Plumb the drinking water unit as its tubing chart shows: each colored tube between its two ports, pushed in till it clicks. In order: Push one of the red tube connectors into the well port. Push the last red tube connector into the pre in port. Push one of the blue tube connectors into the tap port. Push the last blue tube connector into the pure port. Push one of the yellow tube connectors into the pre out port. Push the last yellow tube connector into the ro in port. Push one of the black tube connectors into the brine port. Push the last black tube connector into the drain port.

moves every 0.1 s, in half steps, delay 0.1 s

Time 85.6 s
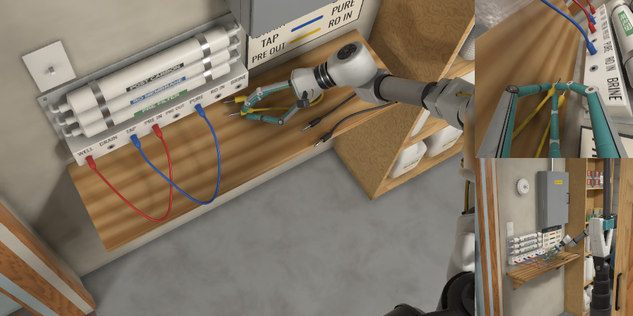C565 R505824430420559491462459583010t500489699i507504698m488509700e611736372

R504486489
hold
hold
hold
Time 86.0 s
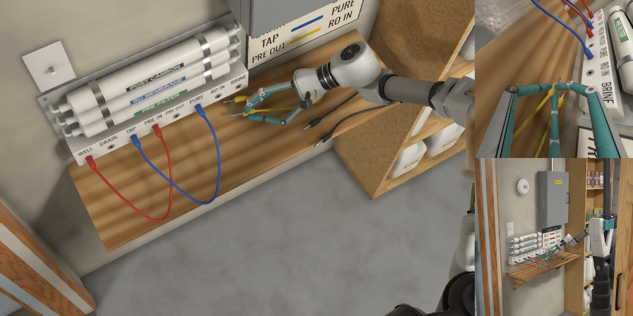C565 R506822428420559491462459583010t500489699i507504698m488509700e614734372

hold
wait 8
R503490492500504500500
R506484484498508501500
R514470472496518502500
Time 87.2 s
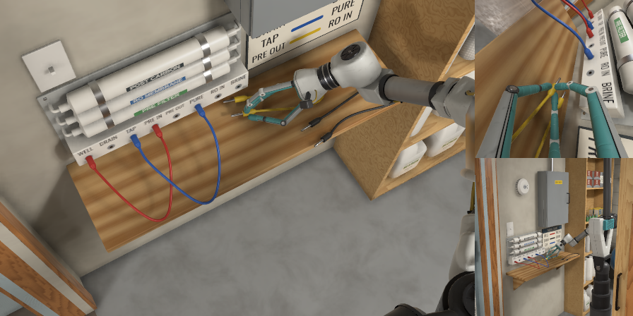C565 R506822427419559492462460583010t500489699i507504698m488509700e614734372

R519458459493524505500
R527444447492534506500
R529434437490540507500
R533428431490544507500
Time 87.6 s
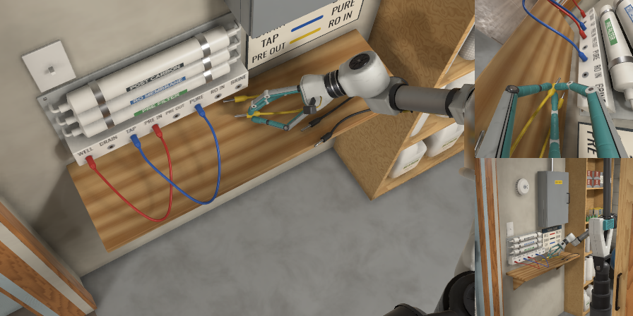C565 R509816423418557500473462588010t500489699i507504698m488509700e625730368

R529428428488546507500
R518434431488546507500
R502444436488546507500
R476460445488544507500
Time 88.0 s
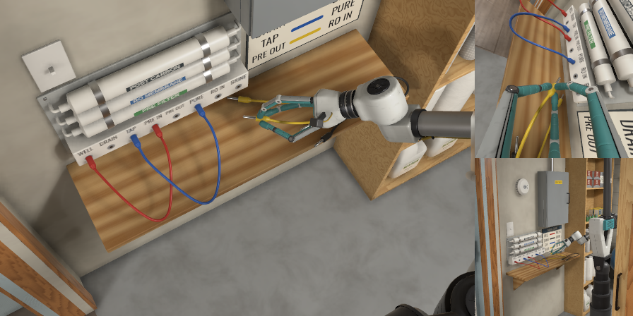C565 R513805413418555517498467594010t500489699i507504698m488509700e642725358

R453474453490546507500
R430490461490546507500
R413498466490548507500
R403504469488548507500e425584538
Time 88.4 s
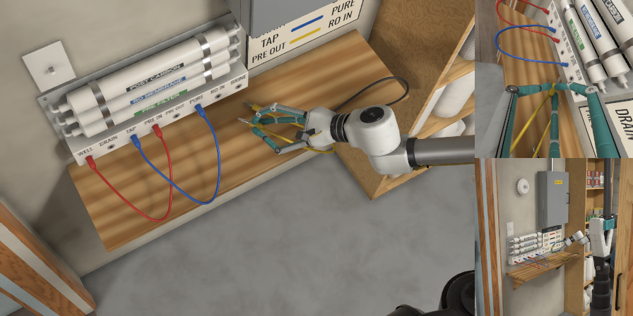C565 R508801407423554534523473594010t500489699i507504698m488509700e644730355

R397506471488548507500e407600537
R397508469490548507500i495498499m510492496e395616529
R399508470490548507500t500507498i494498498m511492495e381626518
R401508469490546507500i493497498m512491495e370632503
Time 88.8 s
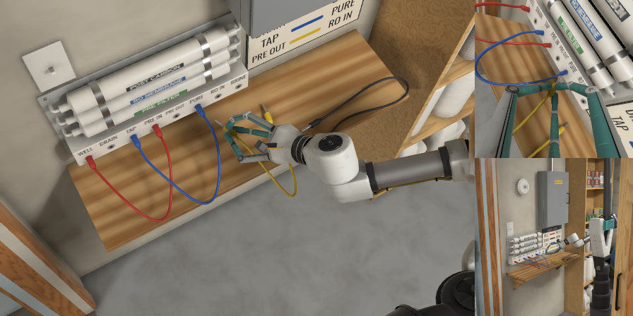C565 R493802403432554550548481586010t500489699i507504698m488509700e630745361

R405508474490544507500t500508498e366632489
R419508479491538504500e378618475
R434508485495530502500e397598469
R457506491496520502500m511490495e430570470
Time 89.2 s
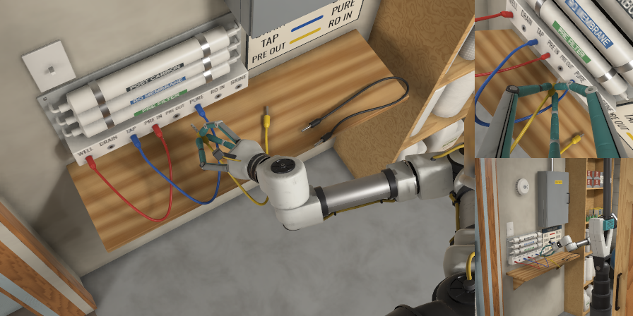C565 R478804400443555561568488573010t500489699i507503698m489509700e609766361

R474504496498512501500t500505498i496499498m508492496e459548477
Ri496499499
hold
R499498498
